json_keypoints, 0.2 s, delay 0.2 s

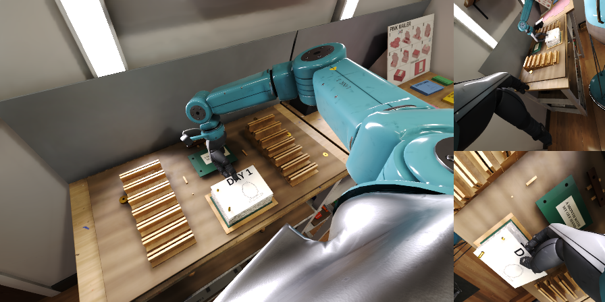R 366 -308 887, -88 -2 -47, 47 -15 -87, 6, tips 16 38 124, 22 59 125, 3 59 125. L 361 330 1055, 0 0 -100, -49 87 0, 96, tips 15 12 123, 21 -106 124, 4 -106 125. Base. Head -42 48. Camera 117 -53 1389, 50 -45 -74, -67 -74 0
{"right": {"points": [471.7, -305.2, 944.4, 359.9, -306.1, 898.8, 372.3, -309.9, 876.0], "thumb": [16.5, 37.7, 123.7], "index": [22.1, 59.2, 125.1], "middle": [3.3, 58.6, 124.9]}, "left": {"points": [361.2, 330.4, 1175.0, 332.8, 380.8, 1055.0, 390.0, 279.9, 1055.1], "thumb": [15.2, 12.0, 123.1], "index": [21.2, -105.7, 124.2], "middle": [4.1, -106.2, 125.3]}, "base": [0.0, 0.0, 0.000], "head": [-0.738, 0.831]}

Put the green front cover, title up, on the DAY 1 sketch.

{"right": {"points": [456.4, -311.0, 963.8, 357.1, -311.9, 894.3, 379.9, -316.8, 870.0], "thumb": [15.7, 32.8, 123.8], "index": [21.1, 61.2, 125.1], "middle": [4.3, 62.4, 124.9]}, "left": {"points": [361.0, 330.2, 1175.2, 332.6, 380.7, 1055.2, 389.8, 279.8, 1055.2]}}
